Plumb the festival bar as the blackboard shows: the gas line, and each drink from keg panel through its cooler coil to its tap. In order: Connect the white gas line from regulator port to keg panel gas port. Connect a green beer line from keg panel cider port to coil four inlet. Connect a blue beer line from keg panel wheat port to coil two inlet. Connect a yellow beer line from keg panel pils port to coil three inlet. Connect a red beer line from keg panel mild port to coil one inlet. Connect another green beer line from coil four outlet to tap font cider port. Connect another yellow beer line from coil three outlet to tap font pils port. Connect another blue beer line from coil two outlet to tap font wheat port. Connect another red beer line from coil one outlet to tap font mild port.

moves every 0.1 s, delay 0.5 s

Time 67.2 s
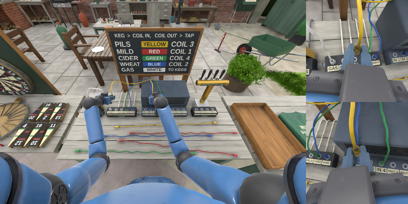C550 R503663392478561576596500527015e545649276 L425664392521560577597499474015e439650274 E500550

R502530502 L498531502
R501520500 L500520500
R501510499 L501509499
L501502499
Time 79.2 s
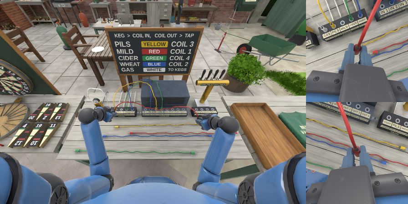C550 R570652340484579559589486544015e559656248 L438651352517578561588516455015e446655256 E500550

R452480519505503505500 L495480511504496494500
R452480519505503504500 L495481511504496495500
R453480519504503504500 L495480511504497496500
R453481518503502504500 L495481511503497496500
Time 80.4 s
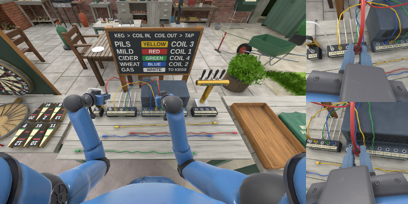C550 R507625365479562575596498528015e542649274 L432625367520562576596501473015e438650274 E500550

R494530534 L500529533
R500543527 L501542527
R503549521 L501549520
R502551516 L500551515
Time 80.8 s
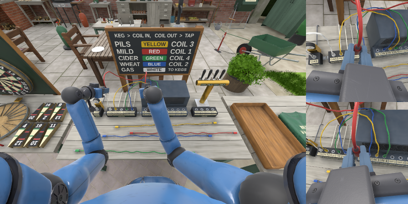C550 R489622376480561577597499526015e532642284 L430622376521560577597499474015e436646282 E500550

R502553513 L499552512
R502554511 L499553510
R502555507 L501554507
R502555504 L502555504
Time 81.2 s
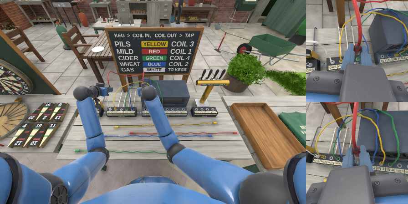C550 R486638389479561577596500527015e533643284 L430638389521560577597499474015e438647280 E500550

R501555502 L502554502
R500554501 L502553500
R500548499 L502548499
R500541499 L501542499
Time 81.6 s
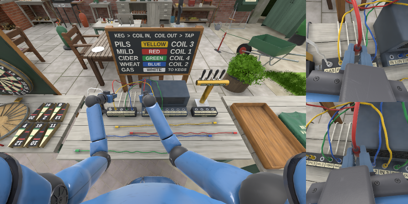C550 R486661394479560577596500527015e536645282 L430662394521560577597499474015e440649276 E500550

R500531500 L500531499
R501521500 L500521499
R501511499 L500510499
hold
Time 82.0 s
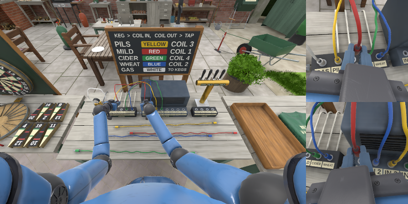C550 R486685395479560577596500527015e537646280 L431685395521560577597499474015e441651273 E500550

hold
hold
hold
hold
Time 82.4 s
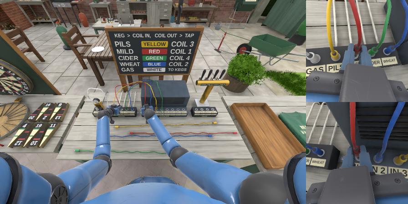C550 R486695395479560577596500527015e536645281 L431695395521560577597499475015e441651273 E500550

R500502501 L499503501
R500505501501500500500 L499506501
R500507500 L500507501
R499507499 L500507500
R500508500 L500508500
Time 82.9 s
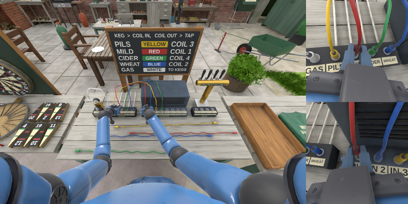C550 R486695395479560577596500527015e536645281 L431695395521560577597499475015e441651273 E500550

R500511500 L500510500
R500515500 L500516500
R500520500 L500521500
R500521500 L500522500
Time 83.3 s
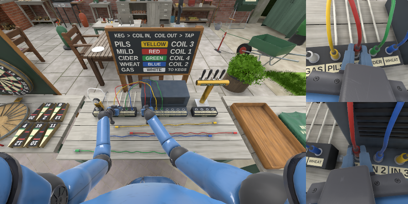C550 R486697395479560577596500527015e536645282 L430697395521560577597499475015e441650274 E500550

R500525500 L500525500
L500525500
L500520500
R501513500 L500514500495500501500
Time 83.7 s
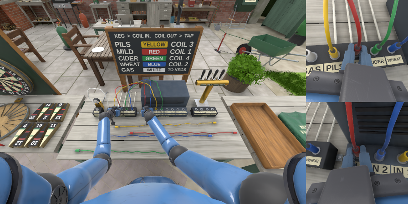C550 R485701397478558579596500527015e535644285 L430700397521558579597500475015e440650276 E500550

R501506500 L500506500
R500501500 L500502500
R500498500 L500499500
L500498500
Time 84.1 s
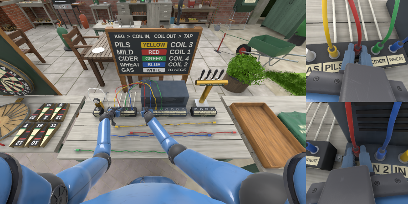C550 R484702398478556580596500527015e534643287 L429702398521556580597500475015e439650278 E500550

hold
hold
R500498500500500500514 L500498500500500500514
hold
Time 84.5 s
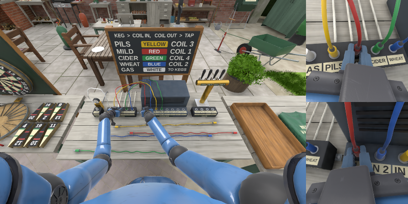C550 R485701395479559578596500527015e535644282 L430701395520559578597500475015e441650274 E500550

hold
hold
hold
hold
R502499493 L498499493
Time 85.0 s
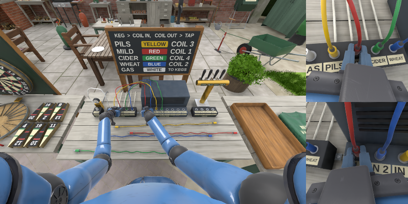C550 R486701395479560577596500527015e536644283 L431701395520560577597500475015e441650274 E500550

R505495482 L495496482
R509493472498498498500 L492493472499502502500
R513492465495495494500 L491492465496505506500
R516493463493493491500 L489492464493507509500
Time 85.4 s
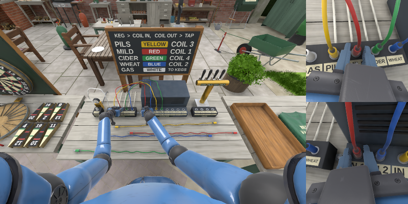C550 R485701396479560577596500527029e535644283 L431701395520560578597500475029e441650274 E500550

R517495465492492489500 L487495466491509511500
R519498467490491488500 L486498468490510513500
R520500467490491487500 L485499468490510513500
R522500466490491487500 L484499468490510513500
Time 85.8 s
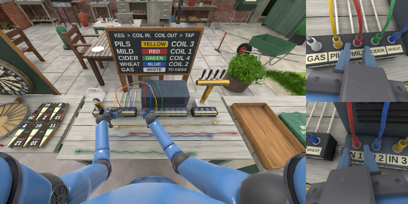C550 R489698384479564574595497530029e541650272 L427698384520563575596503471029e442653265 E500550

R525499465490490487500 L482499467490510513500
R527499465490490487500 L481500466490510512500
R528501465490491487500 L481500466490510512500
R529502466490491487500 L480501466490510513500
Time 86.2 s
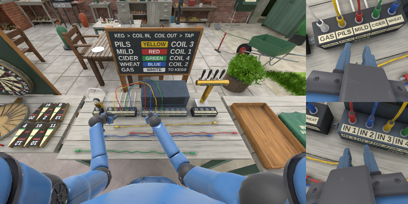C550 R498696369482576562589485544029e547654263 L421696369517576563589515457029e443655259 E500550

R530502466490491487500 L479502467490509513500
R531502467490491487500 L479502468490509513500
R532502467490491487500 L478501469490510513500
R533503467490491487500 L478502469490510513500
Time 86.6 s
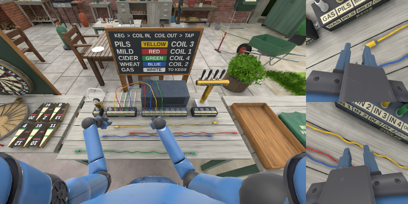C550 R509696354490587548577477559029e551655255 L413696354510587548578523441029e443655255 E500550

R533503468490491487500 L477502470490510513500
R533503470490491487500 L477502471490510512500
R533503471490491487500 L478503472490509512500
R533504472490491487500 L478504474491509513500
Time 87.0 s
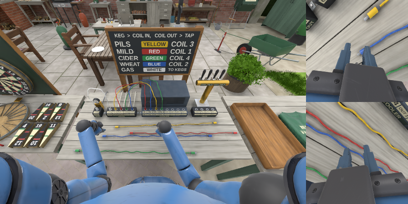C550 R522697339501594534563473573029e555656248 L404697340498594534563528427029e444656251 E500550

R532504474490491487500 L478504476491510513500
R530504477490491487500 L479504477490509513500
R529505478490491487500 L479504479490509513500
R528506480490491487500 L480505482491510513500
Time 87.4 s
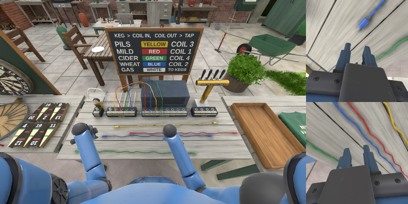C550 R537698325516596521546474585029e559656241 L394698327485597521546526415029e446656248 E500550

R527506482490491487500 L482506484491510512500
R524506486490491488500 L483506486490509513500
R522508489491491488500 L484507489490509513500
R519509491491492488500 L487509492491509512500
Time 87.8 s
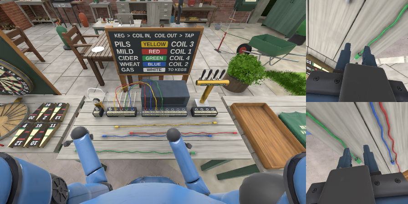C550 R551700314532594510529480594029e561656235 L384700316468594511528520406029e448656245 E500550

R514509494492493489500 L490509495493508511500
R509509498494494492500 L493509498494506508500
R505509499496496495500 L496510499496504505500
R502507499498498497500 L498508500498502503500
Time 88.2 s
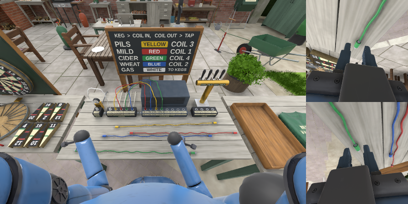C550 R562703308549587503512490599029e562656232 L377703310452588503510509401029e450656242 E500550

hold
R500501500
R500500500500500500500
hold
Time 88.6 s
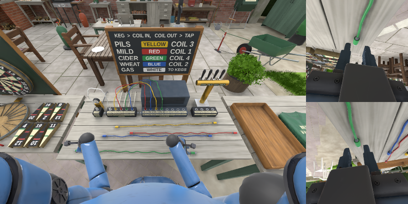C550 R566707306559580499503499600029e562656233 L373707309441581500500500400029e451656241 E500550

R504500500 L496500499
R512501500 L488501500
R518504500 L481504501
R522509500500499500500 L477508501500501501500
R520513500 L480513500
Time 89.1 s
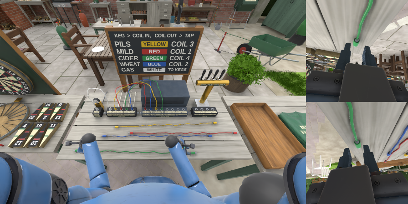C550 R566708306560580499502500600029e562656233 L373708309440580500499500400029e451656241 E500550

R513516500 L487516500
R506516500 L494516500
R502512500 L498512500
R500508500 L500508500
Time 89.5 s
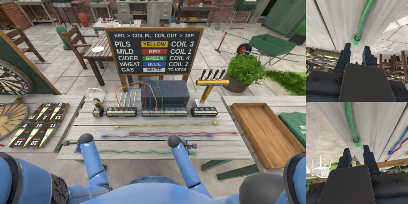C550 R572709306560580499502500600029e561656230 L367709309440580500499500400029e448656245 E500550

R500504500 L500504500
R500501500 L500501500
hold
R500500500500500500471 L500500500500500500471
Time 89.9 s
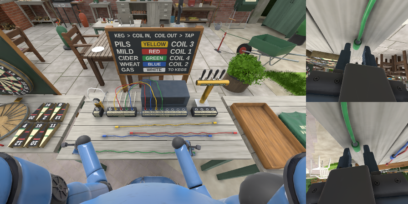C550 R577716306560580499501500600029e561655230 L362716309440580501499500400029e446656247 E500550

hold
hold
hold
hold
hold
